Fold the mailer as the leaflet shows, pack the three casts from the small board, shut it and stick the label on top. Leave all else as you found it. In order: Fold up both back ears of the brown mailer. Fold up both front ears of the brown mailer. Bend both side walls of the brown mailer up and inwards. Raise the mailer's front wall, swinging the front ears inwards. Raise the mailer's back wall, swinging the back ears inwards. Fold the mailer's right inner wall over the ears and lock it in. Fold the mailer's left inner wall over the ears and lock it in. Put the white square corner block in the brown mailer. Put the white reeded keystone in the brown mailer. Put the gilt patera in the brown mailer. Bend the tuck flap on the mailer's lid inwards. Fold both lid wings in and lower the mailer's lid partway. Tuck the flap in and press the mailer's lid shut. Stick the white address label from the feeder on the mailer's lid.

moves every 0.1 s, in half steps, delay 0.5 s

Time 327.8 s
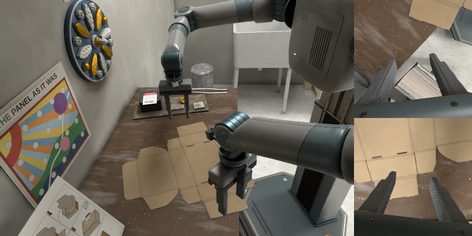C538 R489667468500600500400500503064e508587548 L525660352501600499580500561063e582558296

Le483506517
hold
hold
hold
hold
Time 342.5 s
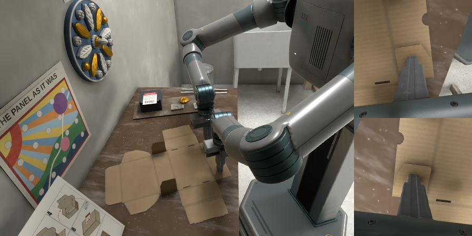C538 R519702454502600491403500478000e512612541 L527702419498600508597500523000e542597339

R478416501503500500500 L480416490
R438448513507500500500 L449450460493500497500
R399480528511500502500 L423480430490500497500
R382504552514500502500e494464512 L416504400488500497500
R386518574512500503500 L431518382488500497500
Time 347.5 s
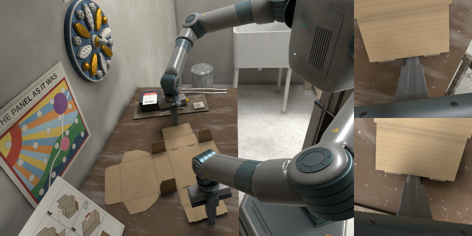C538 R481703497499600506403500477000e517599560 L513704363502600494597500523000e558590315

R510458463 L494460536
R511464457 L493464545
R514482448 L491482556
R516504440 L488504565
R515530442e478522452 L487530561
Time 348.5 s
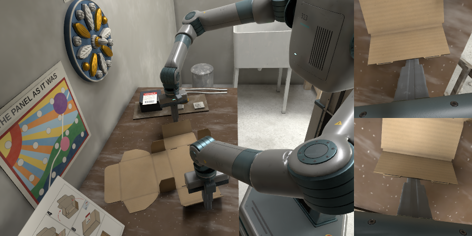C538 R483694487500600500403500477000e516596561 L510695373500600499597500523000e557586315

R505518472 L503546515
R505510472 L495530521
R509500471 L496500525
R512498465 L494500533
R512494462 L493494535
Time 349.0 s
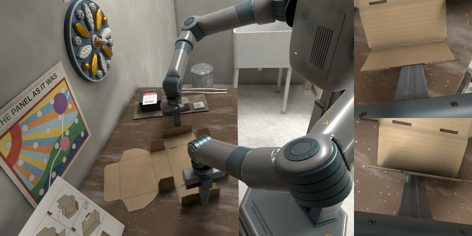C538 R485702483500600501403500477000e514601554 L508699380499600501597501523000e554590320

R511488460 L492490537
R511480460492498499500 L492480537
R513470459 L492472540
R513462459 L493460542
R513456456 L494454543
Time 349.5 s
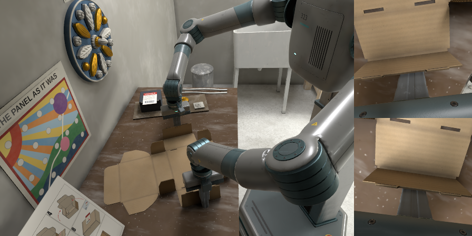C538 R485704481499600503403500478000e513602552 L508704380501600497597499524000e551593324

R515456452 L493452549
R514456448 L491454553
R515462442 L490458559e487482512
R517466441e487490478 L490464561e483484517
R517476444e487492478 L491474553
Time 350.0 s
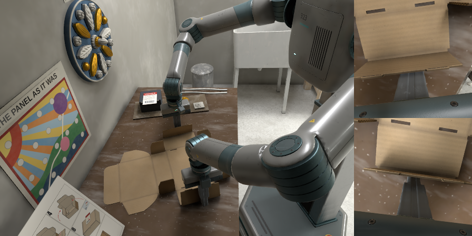C538 R485699480499600505402500478000e512601551 L508701381502600494597499524000e550591325

R514474454 L492472540
R512474462 L496470532
R511474470 L498474528
L500484520
R505492489
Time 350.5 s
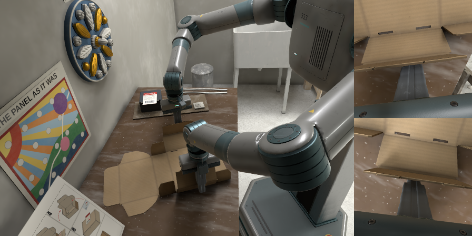C538 R487691472499600503403500477000e510597549 L506692389501600498597500523000e548587326

hold
hold
hold
hold
hold
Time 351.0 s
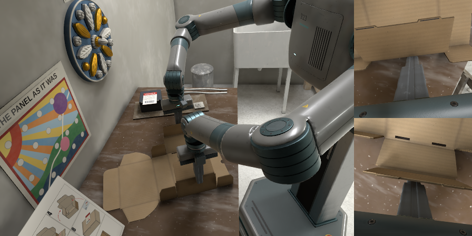C538 R488687466500600500403500477000e508596545 L505687395500600499597500523000e545584329

hold
R504498499 L503500500
hold
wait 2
R499506508500502500500 L503502488501502502500
R496516518500504500500 L504508478501504502500
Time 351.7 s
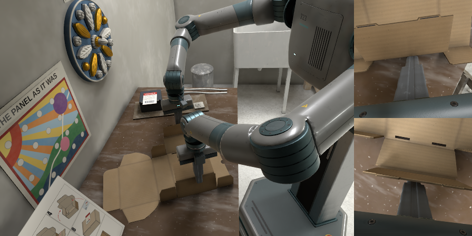C538 R488687466500600500403500477000e508596545 L505688395500600499597500523000e545584330

R494536529 L505526472
R493554532 L504544475
R494570526500502500500 L504564485
R496576515 L503572490501500502500e503544510
R498562497 L502558496
R500542483
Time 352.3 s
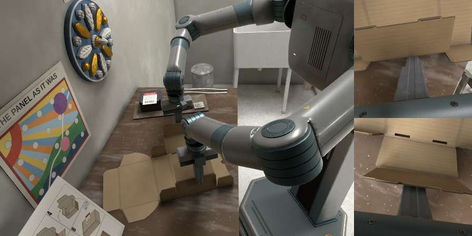C538 R488688467500600500402500478000e509596546 L505688393500600500598500522000e546585329

R503510476
R504486478
R507470478
R506462481
R506458481
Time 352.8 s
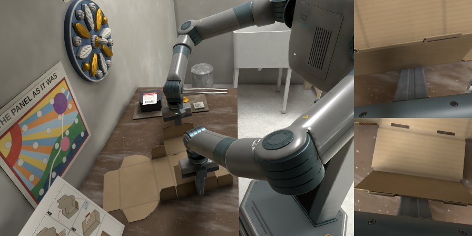C538 R487701471501600500402501479000e511602547 L505700391500600500598500521000e547591328

R507454478
R507452473
R510454469
R510460463e484482470
R510466463
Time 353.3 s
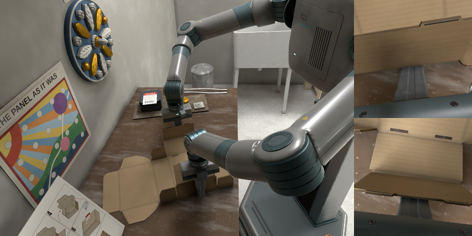C538 R487699467500600500402500479000e510603544 L505701390500600500598501522000e548592328

R509472464 L501498502
R510478469
R508484477
hold
hold
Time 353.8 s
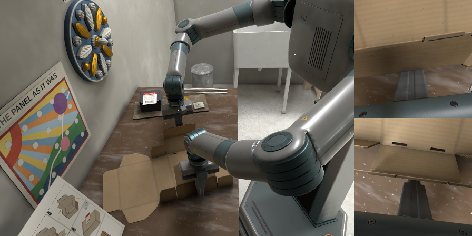C538 R488690462500600500402500479000e508599542 L505701390499600500598501521000e548592328

R502498499
R502498499
hold
R496500525 L505480479500500500540
R486504574 L507450441500500500540
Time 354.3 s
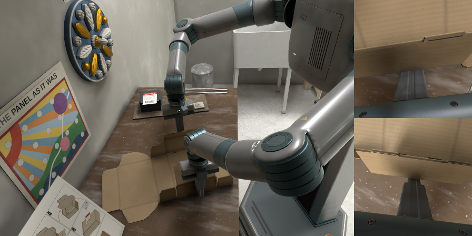C538 R489687457500600500402500479000e506597537 L505701390499600500598501521000e547592329

R479504623 L512420403500500500540
R480502652e548480618 L517402382500500500540
R511500642e551480613 L520392387500496500540
R555502608e551484599 L519384406499488498518
R603504569 L513384449500470497500
R638506539 L501392502500450497500
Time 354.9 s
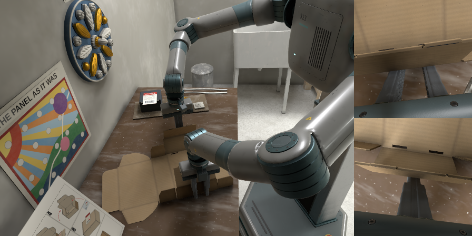C538 R488687462500600500402500479000e507597540 L505697386499600500598501521040e549590326

R653508514 L492416550502432499500e471460525
R652510490500500500500 L484448585499420498500e447476550
R638512456 L480474606499414498500
R620514417e469552426 L478494614499410498500
R605514386 L479510611500408500500
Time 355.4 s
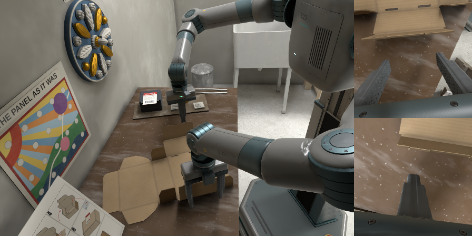C538 R495688485500600500402500479000e516594562 L508676368499600500595501530087e561576310

R598514366 L480528606500406500500
R582512385 L483552600501408502500
R554506424 L483572593501408502500
R526502464 L485590589501408502500
L486602584501406502500e466584580
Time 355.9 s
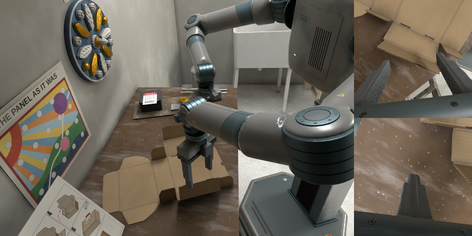C538 R522691479499600500402499479000e519601563 L505667385500600500565500576087e553571318

L488590570501422502500e476572569
R503498500 L494560543501450502500
hold
hold
hold
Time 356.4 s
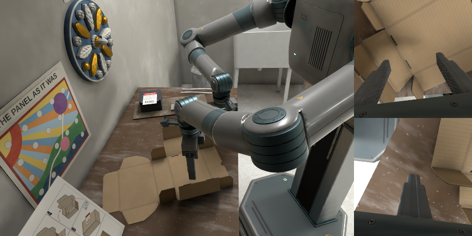C538 R534693462500600500402500479000e513611543 L500680404500600500507500600087e542581334

hold
R485504479 L500522493
R470508462500498500500 L498546487500498500500
R471508459 L500566486
R482504471 L499570488
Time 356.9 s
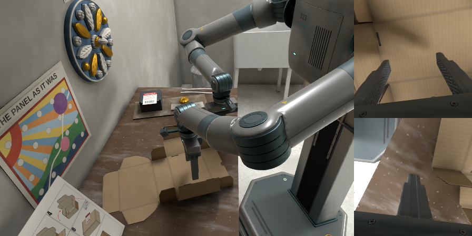C538 R534693462500600500402500479000e513611542 L499689411500600500479500598087e539590343

L501556494
L502542499
L503528500
R500498500 L503524500
R492504499 L502524499
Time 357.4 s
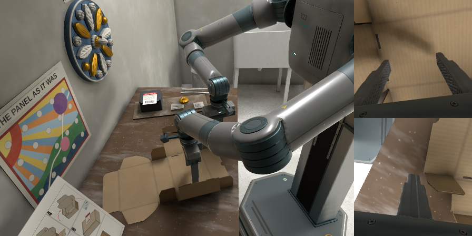C538 R531694457500600500402500478000e511611539 L499696410500600500478500598087e539594343

R483508497 L502528499e500514510
R477498495 L502530499
R471482494
R464466491
R460458492
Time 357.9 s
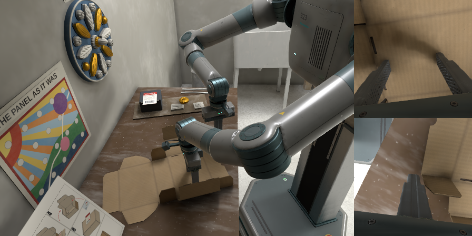C538 R530694456500600500402500478000e511611537 L499704410500600500478500598088e540600345

R449458490
R439462487
R428470485
R421480483e485468486
R418494482
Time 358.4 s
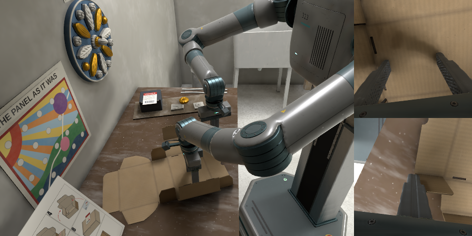C538 R526692455500600500402500478000e510610537 L499704410500600500478500598088e540599345

R420506484
R428518485
R440524489
R454526491
R468520493
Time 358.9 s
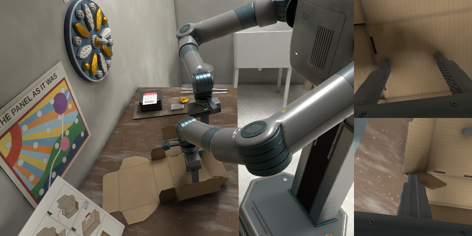C538 R514685453501600500402501478000e507603536 L498704410500600500478500598087e540599346

R477496499
R474468501
R435456492
R393458481
R357474469
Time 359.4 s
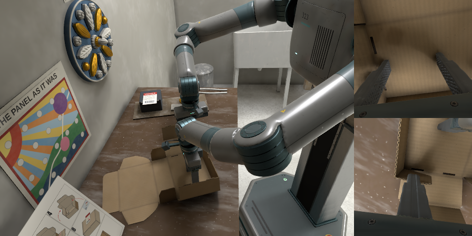C538 R502687450500600500402500478000e506601533 L498704410500600500478500598087e540599346

R342488465e479480429
R337498464e479486412
R337506464e482492400
R345514466
R365528469
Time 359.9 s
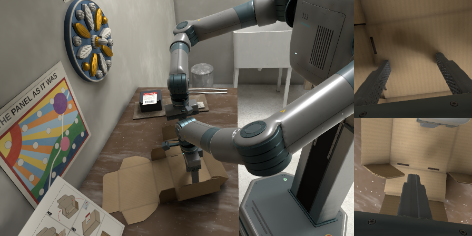C538 R490681448500600500402500478000e504598531 L498704410500600500478500598087e540599345

R408558477
R452584485
R491580494
R514556502501500504500
R522516507500500507500
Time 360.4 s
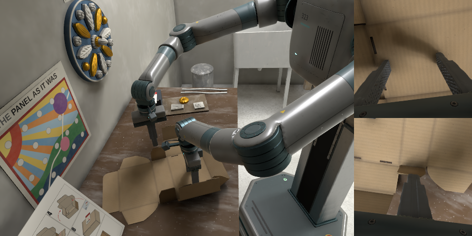C538 R459682441501600500402501478000e501596514 L498704410500600500478500598087e540599345

R527488507498500511500
R530468508497500517500e495476565
R540460508495500521500
R554460510495500523500
R564462514494500526500
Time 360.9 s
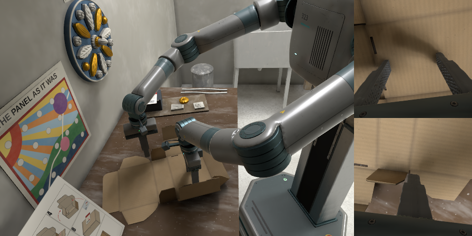C538 R452694439500600500402500478000e503603502 L498704410500600500478500598087e540599345

R574470514493500527500
R579480515493500527500
R582494515493500527500
R580506516494500526500
R572516515495500523500
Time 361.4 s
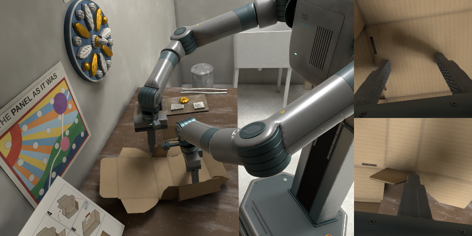C538 R457688440488599498403488479000e502599515 L498704410500600500478500598087e540599345

R563522512495500521500
R549524510496498518500
R535522507497498512500
R522516504
R511510502500500503500
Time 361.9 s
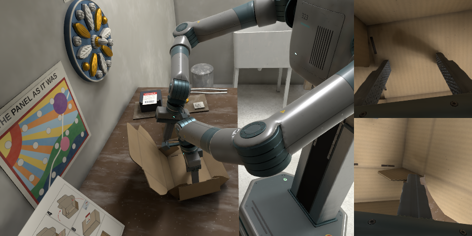C538 R472684444465593493409464480000e504599529 L498704410500600500478500598087e540599345

hold
hold
hold
hold
L502492499
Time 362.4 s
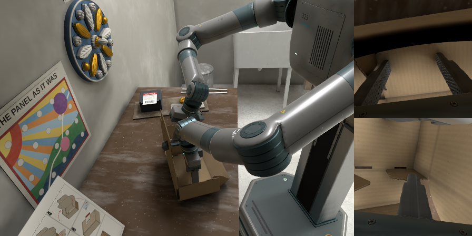C538 R480687445455589490414454481000e507605534 L498704410500600500478500598087e540599345

L502456499
L502416499
L503382498e495426472
L510368497500504500500e495416472
L514372492500508500500e497416472
L517402490499526498500
L522440487499548498500
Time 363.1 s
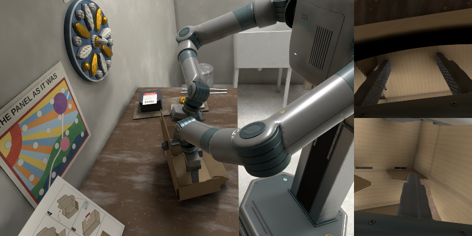C538 R480687445455589490414453481000e508605534 L498703410500600500478500598087e540599345

L527474483499564498500
L529488479498572501500
L532496480498574501500
L534498478498576501500e513488476
L535500477498576501500e510484480
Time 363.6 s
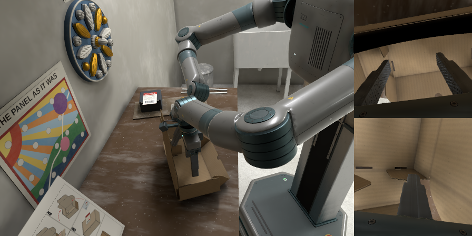C538 R480687445455589490414453481000e507605534 L499682409499600500480500598087e539584339

L535498477498576501500
L534498476498574501500
L535500477497574500500
L534500478497574500500
L534500478497574500500
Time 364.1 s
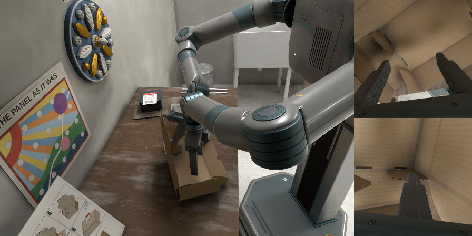C538 R480687445455589490414453481000e508605534 L505676405499600500529501596087e542580334

L533500477500574500500
L532502480500572500500e513488481
L529514482500564500500
L524530485498550501500
L516554491498532501500
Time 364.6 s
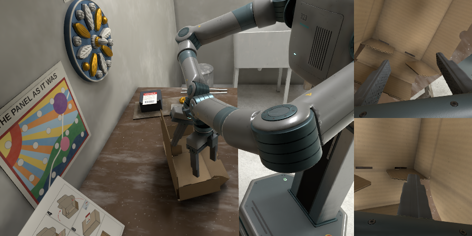C538 R480687445455589490414453481000e508605534 L512676401498600499573502569087e545577329

L508568494
L492552496
L475524493
L460500492
L451492490
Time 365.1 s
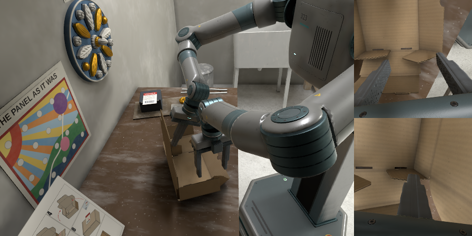C538 R480687445455588490414453481000e508605534 L517678397497600500596503528087e547575325

L447496488
L445502488e489498515
L447508488
L456514490
L468518493
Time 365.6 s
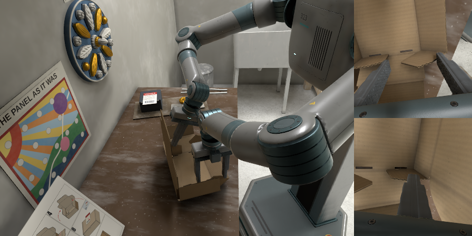C538 R480687445455588490414453481000e508605534 L515686395498600500598503521088e547580326

L482522496
L492526499
L499530498
L503532500
L507534500
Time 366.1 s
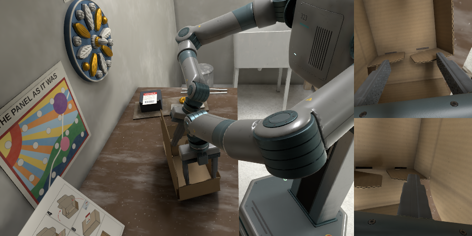C538 R480687445455588490414453481000e508605534 L506686393498600500598502521088e545580328

hold
hold
hold
hold
R504468502500502497540e492476499
